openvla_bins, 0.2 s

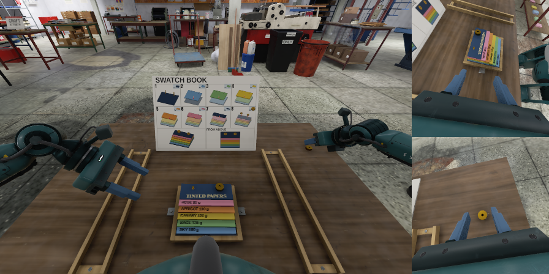R 438 20 646, -4 16 99, 100 -5 5, 48. L -172 117 410, 70 54 46, 0 64 -77, 62. Base. Head 0 39. Camera 478, 0 -77 -64

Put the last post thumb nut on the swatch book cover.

129 131 134 127 129 129 110 128 128 128 128 128 128 143 128 128 128 128 128
